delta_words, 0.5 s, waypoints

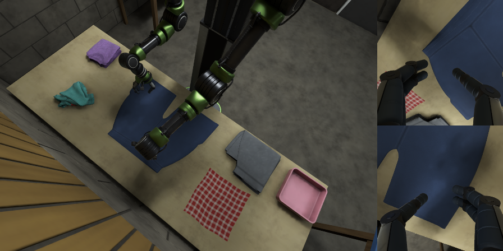R -187 967 574, -14 98 -12, -99 -14 -4, 45, tips 0 -32 146, 12 30 146, -12 30 146. L -105 934 208, 0 99 -13, -8 13 99, 45, tips 0 32 145, 12 -30 146, -12 -30 146. Base. Camera 1113, 8 93 35, 100 -8 0

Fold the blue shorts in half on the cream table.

R right 201 near 31 tipaway 2 cw 24 tipright 7 open 1t500499500i500500500m500500500 L right 8 up 10 near 27 tipaway 1 ccw 19 tipleft 1 open 1t500500500i500500500m500500500 B500500500
